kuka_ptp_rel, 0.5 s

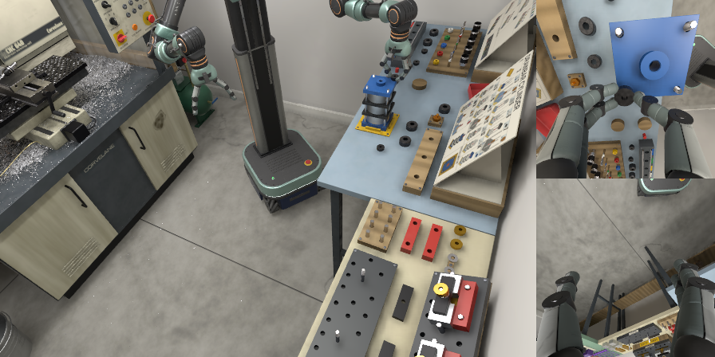R joints 7 41 118 46 -110 -70, 438 -362 1097, 12 2 -99, 0 100 2, 126, tips 0 -75 146, 12 74 147, -12 74 147. L joints 42 6 64 5 -106 26, 619 285 1045, 0 0 -100, -87 -49 0, 19, tips 0 19 145, 12 -18 146, -12 -17 146. Torso joints 892. Base. Camera 1554 -525 1866, -65 17 -74, 41 90 -15

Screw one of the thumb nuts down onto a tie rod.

R: PTP_REL {A1 0.07, A2 -0.12, A3 -0.06, A4 -0.11, A5 -0.08, A6 -0.08}
L: PTP_REL {A1 0.11, A2 0.08, A3 -0.41, A4 -0.02, A5 0.12, A6 -40.94}
L: GRIP(2.9)
L: SET_thumb({thumb_x 0.0, thumb_y -5.1, thumb_z -2.6})
L: SET_index({index_x 0.0, index_y 3.3, index_z -0.9})
L: SET_middle({middle_x 0.0, middle_y 3.3, middle_z -0.8})
